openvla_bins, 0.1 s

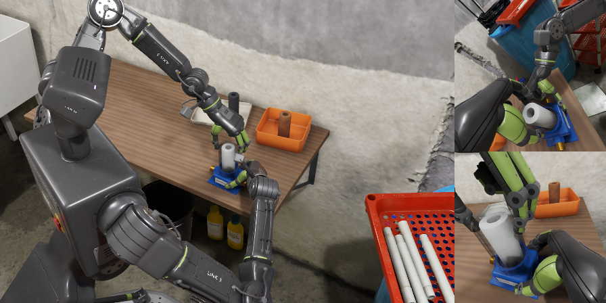R 29 77 1464, -59 25 76, 54 -58 61, 63, tips 15 4 126, 24 82 126, 6 82 125, -10 43 56, -22 42 51. L 4 -8 1403, 0 75 67, -92 -25 29, 54, tips 15 -10 125, 24 -79 126, 6 -79 126, -9 -40 66, -21 -39 59. Base. Camera 1063, -1 -74 -67

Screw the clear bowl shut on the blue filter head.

128 128 128 128 128 128 128 129 128 128 128 128 128 128 128 128 128 128 128 128 128 128 128 128 128 128 139 138 95 130 116 122 127 135 126 128 134 126 128 129 127 128 128 128 128 128 128
